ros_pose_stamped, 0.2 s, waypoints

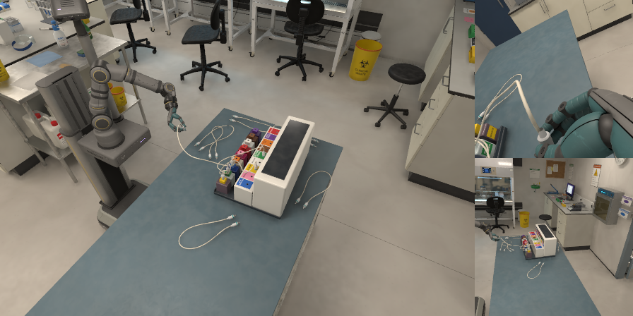R 479 135 1052, 92 -4 -39, -21 -89 -41, 8, tips 12 28 104, 20 49 105, 5 49 105. Base. Camera 1252 -689 1977, -34 60 -72, 88 48 -1
pose: {position: {x: 0.4792, y: 0.1354, z: 1.0523}, orientation: {x: -0.806, y: 0.208, z: -0.542, w: 0.113}}
gripper: {position: 0.0081}
thumb: {thumb_x: 0.0125, thumb_y: 0.0285, thumb_z: 0.1042}
index: {index_x: 0.0201, index_y: 0.0490, index_z: 0.1046}
middle: {middle_x: 0.0053, middle_y: 0.0493, middle_z: 0.1051}
base: {forward: 0.0000, left: 0.0000, turn_left: 0.000}

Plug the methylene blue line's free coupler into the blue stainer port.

pose: {position: {x: 0.4846, y: 0.1355, z: 1.0504}, orientation: {x: -0.807, y: 0.209, z: -0.540, w: 0.113}}
gripper: {position: 0.0000}
thumb: {thumb_x: 0.0123, thumb_y: 0.0437, thumb_z: 0.0991}
index: {index_x: 0.0189, index_y: 0.0425, index_z: 0.1022}
middle: {middle_x: 0.0044, middle_y: 0.0419, middle_z: 0.1014}
base: {forward: 0.0402, left: 0.0000, turn_left: -0.002}
